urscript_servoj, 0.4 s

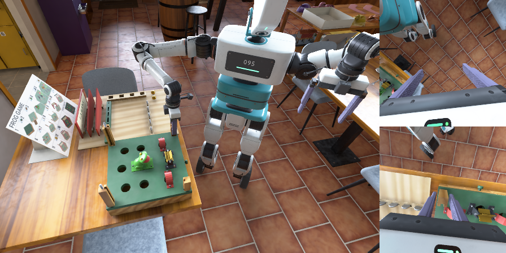R joints 74 70 -88 128 -103 84 -65, 345 -285 123, 1 -2 -100, 83 56 0, 42. L joints -6 125 35 116 -47 95 -139, 319 304 418, 0 0 -100, 0 100 0, 128. Torso joints 388. Base. Camera 1022 46 939, -65 -23 -73, -36 93 2
servoj([1.2985, 1.2194, -1.5301, 2.2363, -1.7968, 1.4693, -1.1375]) # right
rq_move(172) # right
servoj([-0.1088, 2.1746, 0.6183, 2.0298, -0.8232, 1.6667, -2.4173]) # left
rq_move(0) # left
set_torso([0.388])
set_base([0.000, 0.000, 0.0000])

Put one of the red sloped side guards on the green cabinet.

servoj([1.3899, 1.2340, -1.4733, 2.2622, -1.6817, 1.5616, -1.1395]) # right
servoj([-0.1082, 2.1761, 0.6197, 2.0267, -0.8212, 1.6689, -2.4186]) # left
set_torso([0.387])
set_base([0.000, 0.000, -0.0001])
